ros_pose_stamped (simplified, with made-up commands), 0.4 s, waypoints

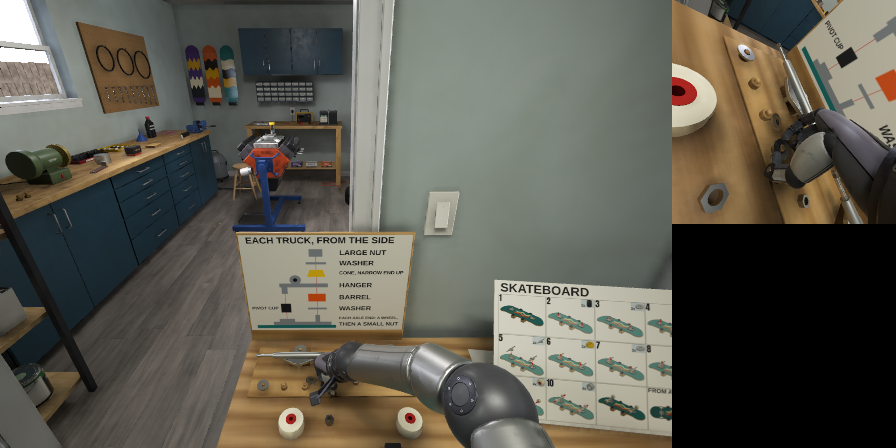R 634 26 14, 0 0 -100, 87 50 0, 11, tips 14 22 91, 14 55 92, 6 36 63, -9 33 55. Base. Head 0 25. Camera 143 -1 675, 90 0 -43, 0 -100 0
pose: {position: {x: 0.6337, y: 0.0256, z: 0.0138}, orientation: {x: 0.501, y: 0.866, z: 0.002, w: 0.001}}
gripper: {position: 0.0115}
thumb: {thumb_x: 0.0139, thumb_y: 0.0216, thumb_z: 0.0908}
index: {index_x: 0.0145, index_y: 0.0549, index_z: 0.0917}
middle: {middle_x: 0.0056, middle_y: 0.0365, middle_z: 0.0625}
ring: {ring_x: -0.0087, ring_y: 0.0335, ring_z: 0.0553}
base: {forward: 0.0000, left: 0.0000, turn_left: 0.000}
head: {pan: -0.001, tilt: 0.442}

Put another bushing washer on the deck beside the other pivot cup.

pose: {position: {x: 0.6342, y: 0.0261, z: 0.0321}, orientation: {x: 0.501, y: 0.866, z: 0.002, w: 0.001}}
gripper: {position: 0.0000}
thumb: {thumb_x: 0.0141, thumb_y: 0.0266, thumb_z: 0.0889}
index: {index_x: 0.0156, index_y: 0.0466, index_z: 0.0889}
middle: {middle_x: 0.0056, middle_y: 0.0366, middle_z: 0.0574}
ring: {ring_x: -0.0087, ring_y: 0.0335, ring_z: 0.0521}
base: {forward: 0.0001, left: -0.0001, turn_left: 0.000}
